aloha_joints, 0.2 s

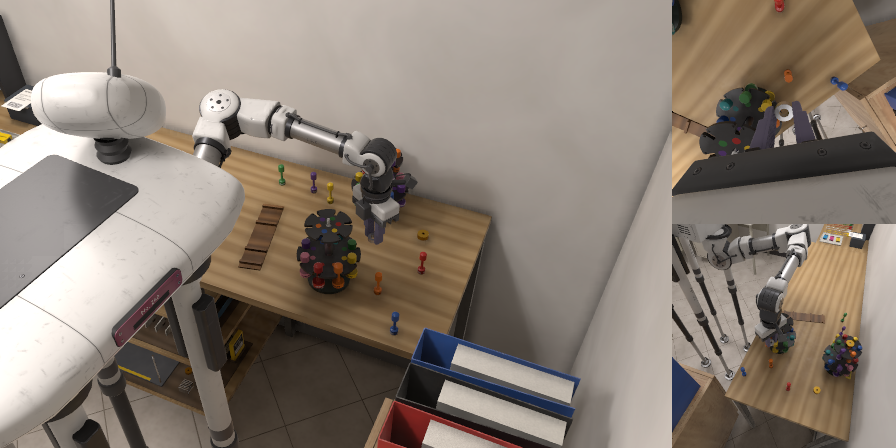R joints -23 108 88 112 -107 -85 -62, 616 -256 198, 0 0 -100, -43 -90 0, 23. Torso joints 687. Base. Camera -402 -706 1256, 65 35 -68, 48 -88 0
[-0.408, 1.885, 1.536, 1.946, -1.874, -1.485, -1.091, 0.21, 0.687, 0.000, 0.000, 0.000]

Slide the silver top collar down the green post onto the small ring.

[-0.564, 1.872, 1.418, 2.017, -1.917, -1.574, -1.037, 0.13, 0.688, 0.000, 0.000, 0.000]
